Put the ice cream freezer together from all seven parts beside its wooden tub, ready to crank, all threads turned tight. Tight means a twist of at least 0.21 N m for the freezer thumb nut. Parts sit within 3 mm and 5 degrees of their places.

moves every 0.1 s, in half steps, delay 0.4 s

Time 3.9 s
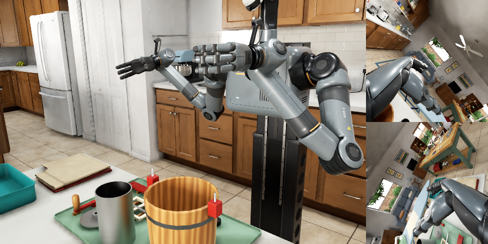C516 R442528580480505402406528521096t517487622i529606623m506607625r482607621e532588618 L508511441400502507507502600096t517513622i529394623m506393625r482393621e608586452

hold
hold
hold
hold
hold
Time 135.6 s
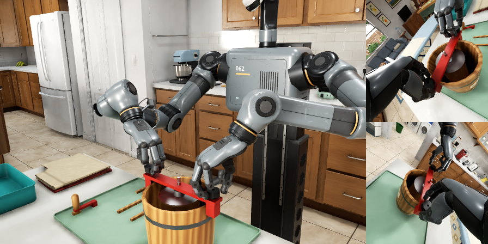C516 R474587448500600500570500428031t517524624i526571625m506571625r487540566e481577538 L515587409501600500594499534030t517476624i526428625m506430624r487460564e625557431

Rt500516496i500494499m500495498 Lt502484496i500505499m500504498r500500497
Rm500494498r500500497
R503500498i500494499m500493498r500500497 Lt503484496i500505499m500505498r500500497
Rr500500497 Lr500500497
Rr500500497 Lr500500497
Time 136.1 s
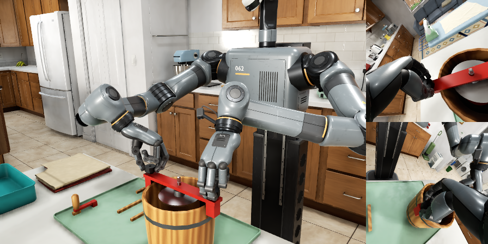C516 R473587448501600500600499500024t519527623i525567624m506568624r487540565e475553524 L515587410500600501541499591025t516475623i525433624m506433624r487460566e613563433

R503500498501512502500r500500497 L502498496500512500500r500500497
R503502498501554502500 L502500496500554500500
R503502498499594503500r500501498 L502500496501594502500r500499497
R502500499498612501500 L502500496499612503500
R501502497499616498500 L502500496499616503500t500486497i500506499
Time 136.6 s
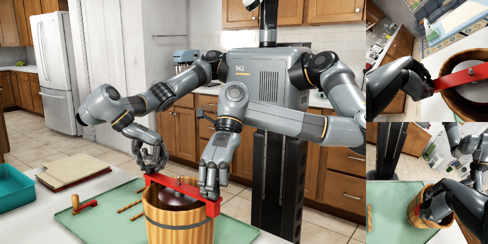C516 R473587448500600500600500500023t519527624i525565624m506567624r487540561e476553524 L515587410500600500541500591023t516473623i525433624m506434624r487460561e613563433

R499500498499610498500i500496499m500494498r500501499e500552575 L501500497499610503500r500499499
R499500498500604500500t500510498i500497499m500495498 L499500496499606503500t499490498m500505499
R499500498500586500500t500504499i500498499m500498499 L501498497501588504500t500496499i500502499m500502499
R497500499500564500500t500499500i500499500m500499500r500499501 L499500498502566503500t500501500i500500499m500500499r500501501
R499500498500552500500t500498500i500501500m500501500e529534497 L499500498501554502500t500502500i500499500m500499500
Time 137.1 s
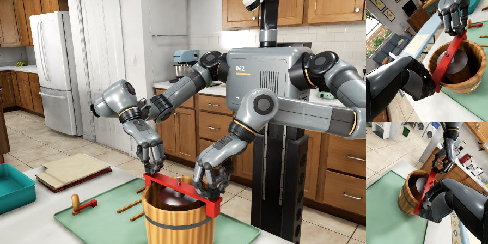C516 R474587448499600500568501427023t518527623i525565624m506567624r487541558e472568543 L515587410501600500594499533023t518472623i526431625m506433624r487459558e625557432

R501500497500550500500t500498500i500502500m500501500e591580462 L500498500500552500500t500502500i500499500m500499500
R499502503502516499500t500498500i500502500m500502500e595570454 L500498500500516500500t500502500i500498500m500498500
R501502504503450501500t500496500i501505500m500505500r500500501 L500500500499450498500t500504500i500497500m500496500
R502502503501404502500i500505500r500500504e487476470 L503500501499404498500i500498500m500497500e560520513
R499500503500392500500m500502500r500499506 L499500503500392500500e545540520
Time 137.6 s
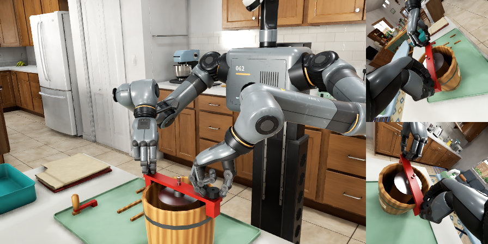C516 R474587447500600500500500400027t517525624i525567625m506569625r487541558e475576551 L515587409500600500591500459026t518473624i526430624m506432624r487459558e617553429

R500500500499390498500t499506500i500496500m500495500r500500507 L498498501500390500500t499495500i500505500m500504501r500501509
R499500498500388500500r500500505 L497500499500388500500
R501500497500386500500t500506500m500495500e469410437 L498502501500386500500t499495500i500505500m500505500
R502500499499386498500t500501500i500501500m500499500e469390437 L498500501499384498500t500499500i500501500m500501500
R497498499499404498500t500507499i500499500m500498499r500500499e482396445 L497498502499402498500t501493498i500502499m500502498r500499499
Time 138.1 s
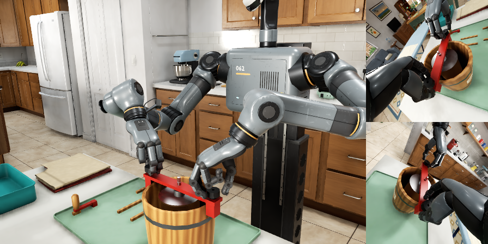C516 R474587448500600500555501416036t517521624i526573625m506573625r487540563e483580541 L516587410501600500599499515033t518478624i526427625m506428624r487459558e623557431

R494498499498450501500t500513497i500496499m500496498r500500497 L496498501499446498500t502487497i500505499m500504498r500500497
R499500498499504503500t500516496i499493499m500494498 L497500499500502500500t502485496i500506498m500505498
R503500498501562502500r500500497 L499498498498562501500t503485496i500506499m500505499r500500497
R503500498500600500500t500514496i500495499m500492498r500500497 L502498499498600501500t503485496r500500497
R502500499500614500500r500500497 L502498499499614503500r500500497
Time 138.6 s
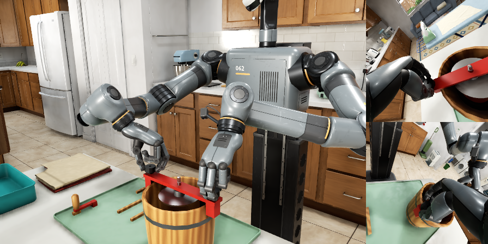C516 R473587448500600500600500498026t518525624i525568625m506568624r487540566e475555525 L515587410500600501543499590025t515474624i525432624m506433624r487460566e615564434

R501500497500614500500r500500497 L499498498501616502500r500500497
R501500497500612500500r500500497e507554570 L499498498501614502500t501487497i499508498r500500497
R499500498498604501500t500509498i500497499m500495498r500500499 L500498500501606504500t500492498i500505499m500503499r500500499
R497498499498582501500t500502500i500499500m500499500r500500501 L500498500501584504500t500498500i500501500m500501500r500500501
R497498499500560500500t500499500i500501500m500501500r500500502e507516517 L499498503501562502500t500501500i500499500m500499500r500500502
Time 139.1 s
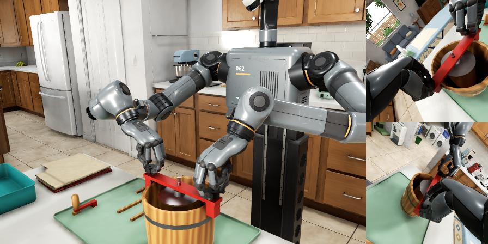C516 R474587448500600501573501431023t518527623i525566624m506568624r487540561e472566539 L515587410501600500592499539023t517472623i526431625m506434624r487460561e623560433

R500500500500552500500t500499500i500501500m500501500e543544488 L499498503501554502500t500502500i500499500
R500500500500546500500t500499500i500502500m500502500e594576460 L501498502501548502500t500502500i500498500m500498500
R499500503502496499500t500498500i500503500m500503500e575552458 L500498500500494500500t500502500i500498500m500498500
R502504503503428501500t500495500i500505500m500504500r500500502e515498468 L502500499501428497500t500504500i500497500m500496500
R501502502501394502500t499496500r500500503 L501500502501396497500i500499500r500500501e557528516
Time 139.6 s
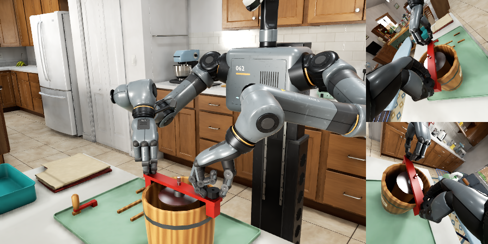C516 R474587447499600500502500400027t518525624i525567625m506569625r487540561e474575552 L515587409500600500592500461026t517474623i526430625m506432624r487460561e618554430

R498500501500390500500t499503500i500499500m500498500r500500505 L499498503499388498500t500499500i500502500m500501500r500500506e536548524
R498500501500388500500t499507500i500495500m500494500 L497500502500388500500t500495500i499506499m500505500
R500500500500386500500 L497500499500386500500
R503500498500384500500i500495500m500495500e469402434 L499500498499384498500t500496500i499505500m500504500
R503500498500386500500t500505499i500499500m500498499e472384434 L497500499499386498500i500501500m500501500
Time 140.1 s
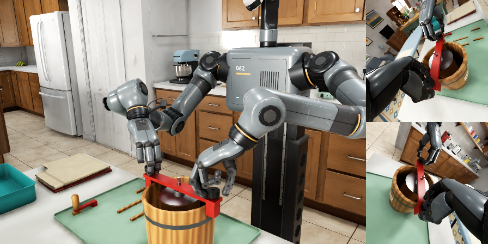C516 R474587448499600500543500410035t518521624i526572625m506573625r487540563e484581543 L516587409501600500600499503034t517478623i526427625m506428624r487460562e622556431

R497500499499422498500t500512497i500498499m500497498r500500497 L497498499497418499500t502492498i500503499m500502499r500500497
R496500498t500516496i500497499m500496498e496462481 L500500500497466499500t503486496i500505498m500504498
R503500498501528502500m500494498r500500497e488514525 L502500499500526500500t503485496m500505498r500500497
R503500498501580502500i500496499r500500497 L502498499500580500500t503485496i500506499m500505498r500500497
R503500498500608500500m500493497r500500497 L501498497498608501500r500500497
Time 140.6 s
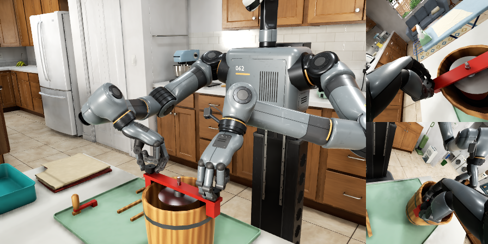C516 R474587448499600500599501486027t518523625i525566625m506567625r487540566e476558526 L515587410500600501554499584026t516475624i525432625m506434625r487460567e615566435

R503500498500616500500t500513496r500500497e492572591 L501498497499618503500r500500497
R501498497500614500500r500500497 L501498497501616504500t500487497r500500497
R501498497500610500500t500512497m500493498e510552564 L501498497501612504500t500488497e489476488
R499498498498596501500t500506499i500498500m500497499r500500499 L501498497499596503500t500494499i500504499m500503499r500500499
R497498499498572501500t500499500i500499500m500499500r500500502 L500496500501572502500t500501500i500501500m500501500r500500502
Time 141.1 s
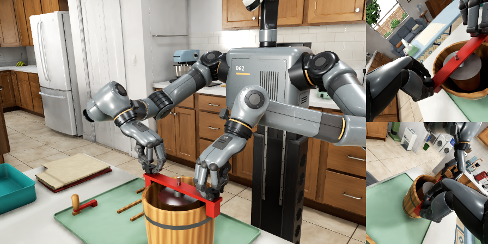C516 R474587448500600501587501451024t518527624i525566624m506568624r487541562e472563536 L515587410501600500580499560023t517473623i525431624m506434624r487460562e621563434

R499498498500556500500t500499500i500501500m500501500e513520508 L500496500501558502500t500501500i500499500m500499500
R501498497500550500500t500498500i500501500m500501500e563556476 L500498500501554502500t500502500i500499500m500499500
R498500501500530500500t500498500i500502500m500502500e596572456 L501498502500532500500t500502500i500498500m500498500
R501502504502468499500t500498500i500503500m500504500e553530464 L503500501499468498500t500504500i500497500m500497500
R502504503503412501500t499496500i500505500r500500502 L502500499499410498500i500499500m500497500
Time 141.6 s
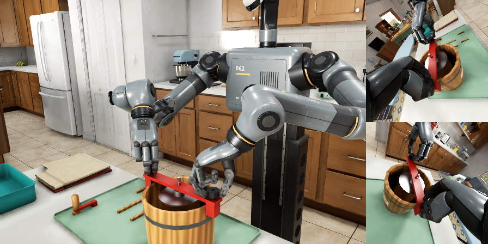C516 R474587448499600500508500400026t518526624i525567624m506569625r487540560e473575551 L515587409500600500594500467025t518473623i526430625m506433624r487460560e619557431

R501502502501390502500i500505500r500500504 L500498500500390500500
R498500501500388500500t499505500i500497500m500496500r500500505e473448450 L497498502500390500500t499497500i500504500m500503500r500500505
R498500501500388500500m500495500r500500504 L497500502500390500500t499496500i499506500m500505500e502530513
R502500499500386500500t500507500m500495500e471416437 L498502501500386500500t499496500r500500504
R503500498500386500500t500501500m500499500e465392439 L498502501499384498500t500497500i500505499m500503500
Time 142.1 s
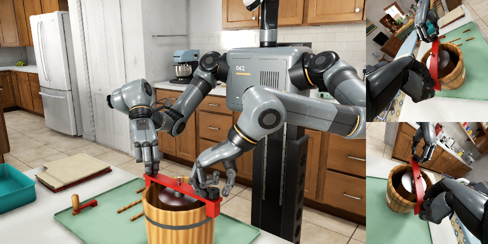C516 R474587448500600500532500405035t518522624i526572624m506573625r487540562e485583544 L516587409501600500600499491033t518477623i526427625m506429624r487460561e620556431

R499498498499396498500t500506498m500499499r500500499e475388439 L498500501499394498500i500502499m500501499
R494498499499440498500t499513496i500496499m500497498r500500497 L497498499499438498500t502491498i500504499m500503499r500500498
Rt500516496i500495499m500495498 L499498498499480498500t503486497i500506499m500505498r500500497
Rm500494498r500500497 Lt503485496
Ri500495499m500493498r500500497 Lt503484496i500506498m500506498r500500497
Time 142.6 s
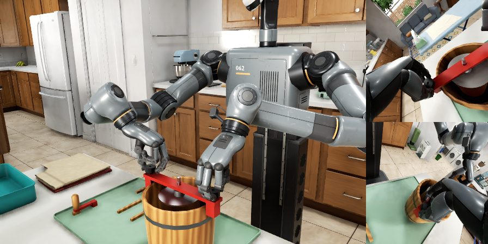C516 R474587448500600500599500483028t518524624i525568624m506568625r487540567e476562529 L515587410500600501556499583026t516475623i525432625m506434625r487460566e618563434

Ri500496499r500500497 Lt502487497i500506499m500505499r500500497
Rr500500497 Lt502486497r500500497
R503500498499510503500r500500497 L502498499500510500500t502485496m500506498r500500497
R502500496499552503500 L502500499501554502500
R502500496501596502500r500501498 L502500499501596502500t502486497m500505498r500499497
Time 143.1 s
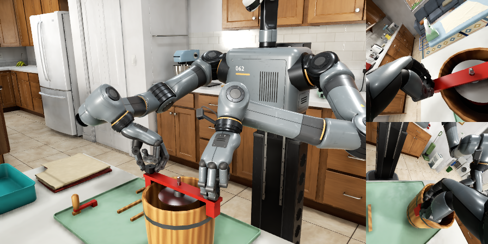C516 R473587448501600500600499500023t519527623i525566624m506568624r487540562e476553524 L515587410500600500541500591023t516474623i525433624m506435624r487460562e612565434

R502500496500614500500 L502500499499612503500t502488498m500504499
R501500497500616500500 L502500499499614503500t501488497m500505498
R499500498498616501500r500501499e499552580 L502500499501614502500r500499499
R498500497497610499500t499510497i500497499m500495498 L501500497501608502500t500492498i500505499m500504499
R496500498497586499500t500503500i500499500m500498500 L500500500501584504500t500498500i500502500m500502500
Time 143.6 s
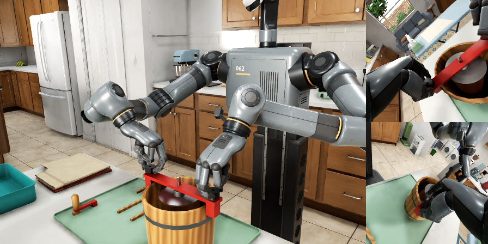C516 R474587448499600501589501454023t519528623i525566624m506568624r487541558e473561532 L515587410501600500579499561023t517473623i525433625m506434624r487459558e620563434

R496500498498566501500t500499500i500501500m500501500r500499501 L500500500501564502500t500501500i500501500m500499500r500501501
R499500498498554501500t500498500i500501500m500501500e529536500 L500500500500554500500t500502500i500499500
R499500498498552501500t500498500i500502500m500502500e589580463 L498500501500552500500t500502500i500499500m500499500
R500500500500516500500t500498500i500502500m500502500e592570454 L501500502502514499500t500503500i500498500m500498500
R499500503500448500500t500497500i500503500m500503500e533514467 L502500499502444499500t500505500i501495500m500494500r500500501
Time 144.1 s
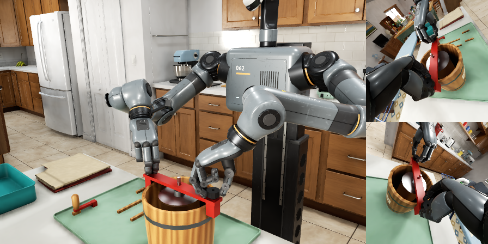C516 R474587448500600501521501402024t519528623i525567624m506569624r487542557e472573551 L515587410500600500598500479024t518473623i525431625m506433625r487458557e620556430

R501500502501402502500m500501500 L502500499499400498500t499504500r500501505e564516512
R499498503500390500500t499497500i500502500m500501500r500499504 L499498503499390498500t499502500i500498499m500497500r500501506e545538520
R497500502499388498500t498506500i500496500m500496500r500499509 L497500502500388500500t499494500i499509499m500505500r500500507
R497502499497388499500t498506500i500496500 L496500501500386500500i499507500e492538517
R501500497498386501500i500496500m500496500e471410437 L498500501499384498500t500494500i499506500m500506500
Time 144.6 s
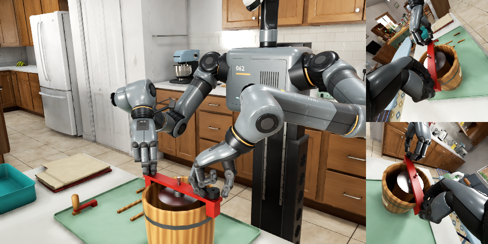C516 R474587448500600501517501402032t519523624i526570624m506572624r487541558e486584545 L516587409501600500597499476034t518479624i526427626m506428625r487459558e618555430

R503500498500386500500t500502499i500501500m500501500e472390434 L500500500499384498500t500498499i500502499m500501499
R497498499500408500500t500508498i500499500m500498500r500500499e486402444 L498498501497406499500t502493499i500504499m500502499r500500499
R496498498498454501500t500514496i500496499m500496498r500500497 L498498501497452499500t502487497i500506498m500504498r500500497
R501500497498510501500t500515496i500494499m500494498 L500498500498508501500t503485496i499507498m500505498
R503500498501568502500i500494499m500494498r500500497 L502498499499566503500t503484496i499507498m500506498r500500497
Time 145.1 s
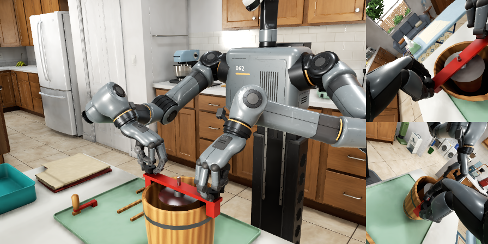C516 R474587448500600500595500470027t518525624i525567624m506568624r487540567e478566531 L515587410501600501568499574026t516475624i525432625m506433625r487460566e620564434

R504500499501604502500r500500497 L502498499501602502500r500500497
R502500499500616500500r500500497 L499498498499614503500i499508498
R501500497499614498500t500514496r500500497 L499498498499614503500t501486497i499509498r500500497
R499500498498612501500r500500497e502548574 L500496500499612503500
R499500498498602501500t500508498i500497499m500496499r500500499 L500496500501602504500t500492498i500506499m500503499
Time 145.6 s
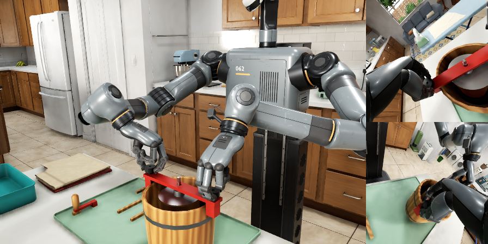C516 R473587448499600501594501467024t518528623i525567624m506568624r487540563e474558529 L515587410501600501569499572024t517474623i525432625m506434624r487459563e617566435

R497498499500578500500t500501500i500499500m500499500r500500501 L500496500501578504500t500499500i500501500m500501500r500500501
R497498499500560500500t500499500i500501500m500501500r500500502e507516514 L498496501501560502500t500501500i500500499m500500499r500500502
R499500498498550501500t500499500i500502500m500501500e543546488 L498498501500552500500t500502500i500499500m500499500
R500500500500544500500t500499500i500502500m500502500e594576460 L501498502500546500500t500502500i500498500m500498500
R499502503503494501500t500498500i500503500m500503500e575550458 L503500501500494500500t500502500i500498500m500497500
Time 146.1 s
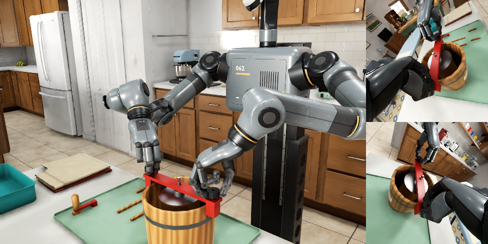C516 R474587448500600500529500404024t518528623i525567624m506568624r487540559e473573550 L515587410501600500599499488024t517473623i525432625m506433624r487459559e621557431

R501504502503428501500t500497500i500503500e513498469 L502500496499426498500t500503500i500497500m500496500
R501502502501396502500 L502500499501394497500t500503500r500500501
R498498501500390500500t499502500i500499500m500499500r500500506 L498498504500390500500t499498500i500502500m500500501r500500506e542522515
R498500501499390498500t499505500i500495500m500495500 L497500502500390500500t500494500i499506500m500504501
R500502500499388498500t499505500r500500504 L498502501499388498500t500494500m500505500
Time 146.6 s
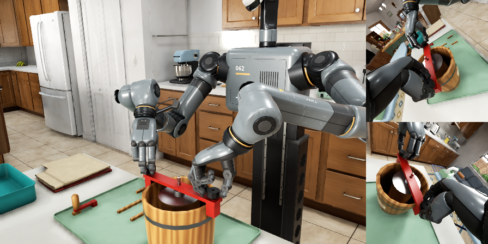C516 R474587448500600500504500400030t518524624i526570625m506572624r487540561e486585546 L515587409501600500593499463031t517477624i526429625m506430624r487459561e615555430

R502500499500384500500i500495500m500495500e470404435 L498502501499384498500t500498500i500503500m500503500
R501500497498386501500t500503499i500499500m500499500e475388432 L497500499499384498500t501495499i500502499m500502499r500500499
R496500498498422501500t500510498i500498499m500498499r500500498 L499500498499420498500t501489497i500505498m500503498r500500497
R499498498500470500500t500515496i500496499m500495498r500500497 L502500499497468499500t502485496i500506498m500505498
R503500498501528502500t500514496i500494498m500493497r500500497e486514526 L502500499497528499500r500500497
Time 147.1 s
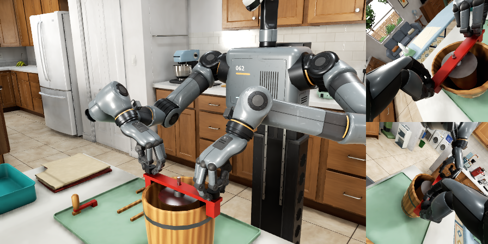C516 R474587448500600500589500455027t517525624i525567625m506568625r487540567e479570533 L515587410501600501578499562026t517475624i525431625m506432625r487460567e623561433

R503500498501580502500t500514496i499493498m500492497r500500497 L502500499500580500500t502485496i500506499m500505498r500500497
R502500499500608500500r500500497 L503498498500608500500r500500497
R502498499500616500500m500493498r500500497 L502498496499616503500r500500497
R501498497500614500500r500500497e499558580 L501500497499616503500t501487497i499508498m500506498r500500497
R499500498498612501500t500513497e511554565 L501498497499614503500t500488497
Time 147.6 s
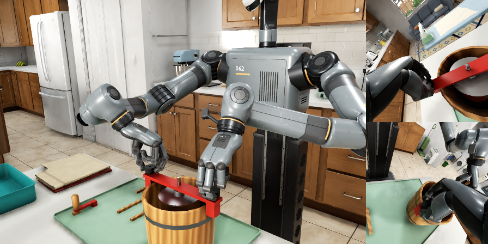C516 R473587448499600500598501481024t518527623i525566624m506568624r487540564e475556526 L515587410500600500558500582023t517473623i525433624m506434624r487459563e615565434

R499498498497594499500t500506499i500497500m500497499r500500499 L501498497501596504500t500494499i500504499m500503499r500500499
R497498499499570498500t500499500i500501500m500500499r500500502 L499498498501572504500t500501500i500499500m500500499r500500502
R497498499500556500500m500501500r500500502e511516509 L499498498501556502500t500501500m500499500
R499498498501550502500t500499500i500501500m500501500e557552478 L500498500500552500500t500502500i500499500m500498500
R497500499500534500500t500498500i500502500m500502500e595572454 L498498501500536500500t500502500i500498500m500498500
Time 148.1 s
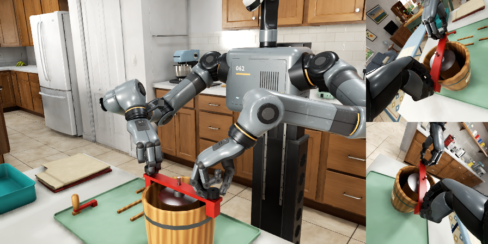C516 R474587448499600500532500405024t517527623i525566624m506568624r487540559e473573548 L515587410501600500600499491023t518472623i525432625m506433624r487459559e623556431

R499504503502474499500t500497500i500503500m500504500e557536463 L500500500500474500500t500503500i500497500m500497500
R502504503503414501500t500497500i500503500m500503500 L502500499499414498500t499503500
R501500502501392502500 L501500502501392497500t499503500m500498500e551534518
R498500501500388500500t499504500i500497500m500497500r500500506 L499498503500388500500t499497500i500503500m500502501r500500506e526548524
R498500501499386498500t499506500i500495500m500495500 L497500499500388500500t499495500i500505500m500504501
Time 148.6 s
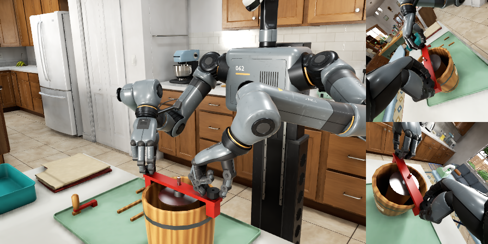C516 R474587447500600499492499400030t517524624i526569625m506571624r487540561e484584547 L515587409500600500588500452029t518476623i526429625m506430624r487459561e614554429

R502500499499386498500t500506500r500500504 L497500499499386498500i500505500m500504500
R503500498500386500500t500501500i500499500m500501500e472398434 L498500501499384498500t501500500i500501500m500501500r500500501
R499500498500394500500t500506498i500499499m500499499r500500499e479388437 L498500501499394498500t501495499i500502499m500502499r500500499
R494500499500436500500t500513497i500496499m500496499r500500497 L498500501499432498500t502489497i500504498m500504498r500500497
R499500498498480501500t500515496i500495499m500494498 L499500498t502486497i500506499m500506498
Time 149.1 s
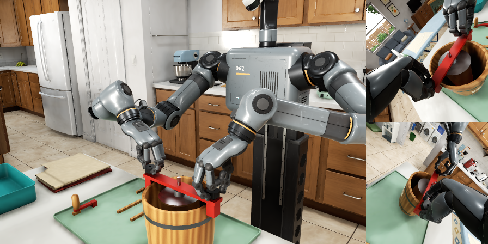C516 R473587448500600500582500442027t517526624i525568625m506570625r487540566e480573536 L515587410501600501587499550027t516475624i526431625m506431625r487460566e623562433

R503500498498496501500i500494499r500500497 L502498499499496498500t502487497r500500497
R503500498t499513496i499493498m500494498r500500497 Lt502486497r500500497
Rr500500497 Lt502489498r500500497
Rr500500497 Lt501491498i500504499m500504499r500500497
R503500498501506502500t500516496i499493498m500493498r500500497 L501500497500504500500t502487496i500506498m500506498r500500497
